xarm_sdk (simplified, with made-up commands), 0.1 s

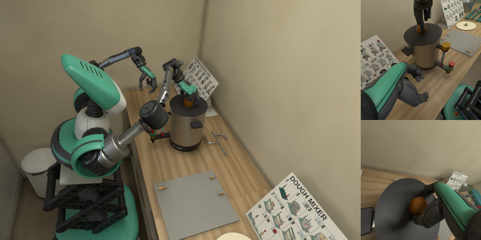R 571 59 291, 0 -1 -100, 81 -59 1, 45, tips 12 15 124, 24 76 125, 5 75 125, -10 43 56, -22 42 51. L 376 251 269, -29 -31 -90, -90 41 15, 37, tips 15 -20 124, 24 -73 125, 6 -73 125, -10 -40 66, -22 -39 60. Base. Camera 166 -917 1034, 27 72 -64, 95 -30 6
right.set_servo_cartesian([571.2, 59.0, 291.3, 179.4, 0.4, 53.7])
right.set_gripper_position(399)
right.move_thumb(12.4, 15.0, 124.0)
right.move_index(24.0, 75.5, 125.2)
right.move_middle(5.4, 74.8, 125.1)
right.move_ring(-10.3, 43.3, 55.6)
right.move_little(-22.1, 42.2, 50.8)
left.set_servo_cartesian([376.4, 251.5, 268.8, 170.5, -23.6, -110.9])
left.set_gripper_position(330)
left.move_thumb(14.9, -20.5, 124.0)
left.move_index(23.6, -72.7, 125.4)
left.move_middle(6.3, -72.7, 125.3)
left.move_ring(-10.2, -39.8, 65.8)
left.move_little(-21.6, -38.6, 59.9)
base.move(0.0, 0.0, 0.0)

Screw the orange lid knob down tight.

right.set_servo_cartesian([571.7, 60.1, 291.8, 179.9, 0.5, 76.2])
right.set_gripper_position(425)
right.move_thumb(13.4, 13.0, 124.0)
right.move_index(24.0, 77.5, 125.2)
right.move_middle(5.4, 76.8, 125.1)
right.move_ring(-10.1, 42.7, 55.7)
right.move_little(-21.5, 41.8, 51.2)
left.set_servo_cartesian([376.6, 251.5, 268.7, 170.5, -23.7, -110.9])
left.set_gripper_position(331)
left.move_thumb(14.7, -20.6, 124.1)
left.move_middle(6.3, -72.8, 125.3)
left.move_ring(-10.3, -40.5, 64.8)
left.move_little(-21.3, -38.6, 60.0)
base.move(0.0, -0.1, 0.0)
